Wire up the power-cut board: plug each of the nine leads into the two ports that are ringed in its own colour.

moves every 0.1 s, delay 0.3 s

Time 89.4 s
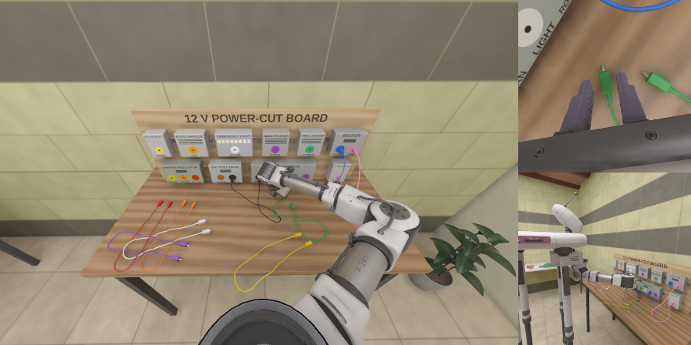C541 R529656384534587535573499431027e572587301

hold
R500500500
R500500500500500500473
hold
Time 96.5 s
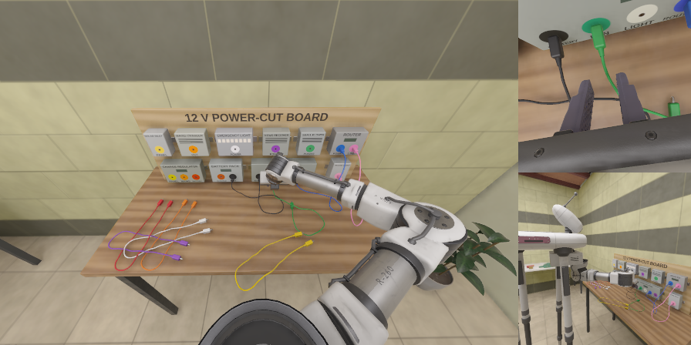C541 R515640385499585553600500502027e577576289

B468529500
B477521500
B488511500
hold
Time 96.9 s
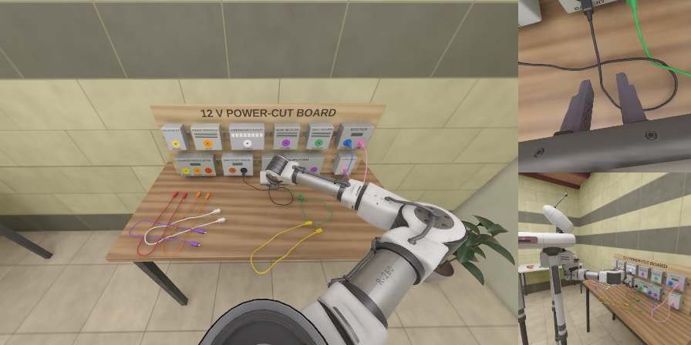C541 R516639386499585553600500502027e578576290

hold
hold
hold
hold
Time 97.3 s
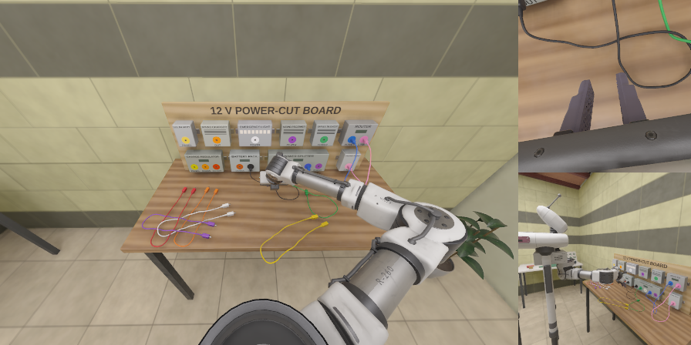C541 R516639386499585553600500502027e579576291

hold
R492499496500501500500
R484496491500503500500
R475495486500508500500
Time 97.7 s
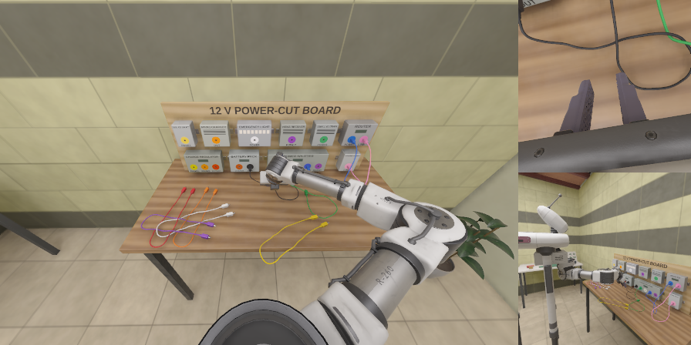C541 R516639386499585553600500502027e579576291

R470496484500514500500e484496522
R468497484499518501500e481496526
R470498485499519501500e476497529
R472499485499519500500
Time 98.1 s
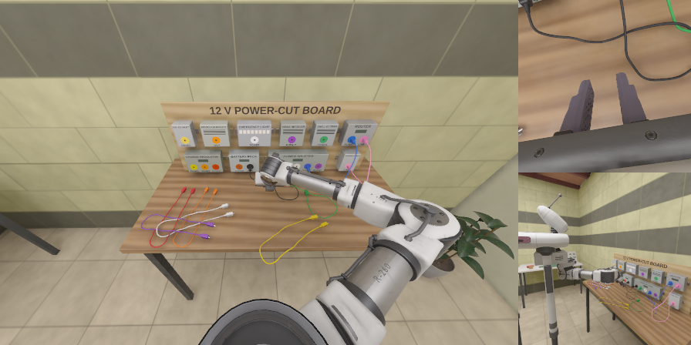C541 R508638382503585553600500494027e576575296

R472500485499520500500
R472501485499520500500
R472501485499520500500
R472501485499520501500e467504526
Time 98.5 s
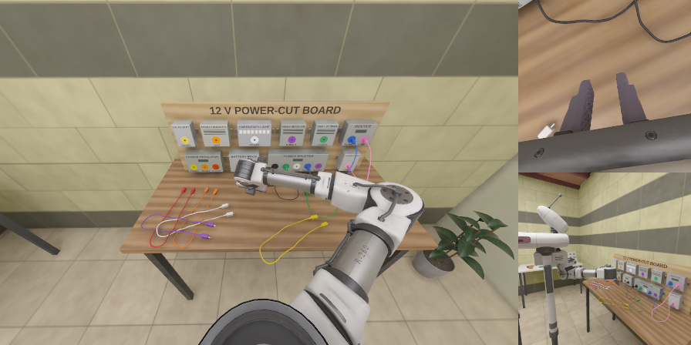C541 R496637375517585550595500467027e565575308

R472502485499520501500e466501524
R472503485499519500500e462491523
R472503485499519500500e459483521
R472502485500519500500e458477518
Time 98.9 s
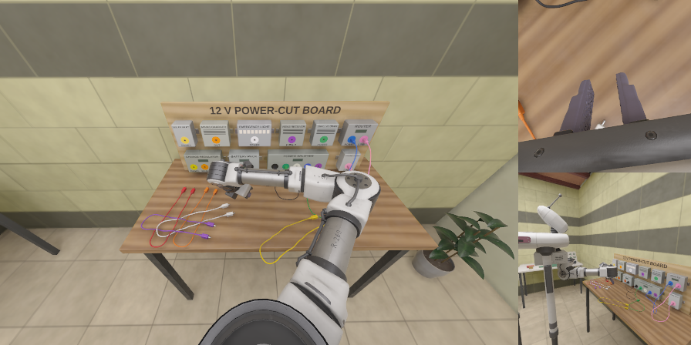C541 R485637369530586542581500442027e551577319

R472503484500520501500e458479515
R472503485500520501500e461483512
R473504485499520501500e461487510
R473504485499519501500e463491508
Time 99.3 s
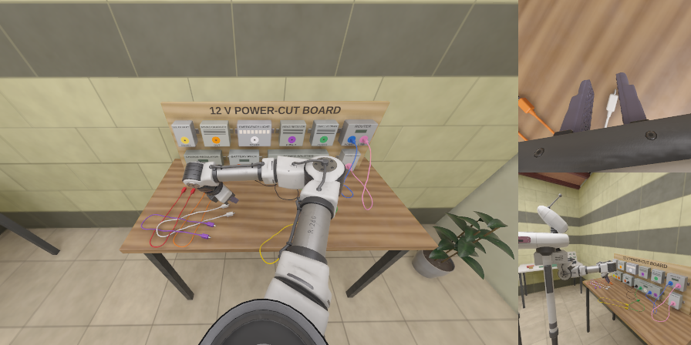C541 R473639363541586532562500422027e534569327

R472504484499519501500e463490506
R472505484500519501500e467497505
R472505484500519501500e471512506
R473507484499516501500e475520506
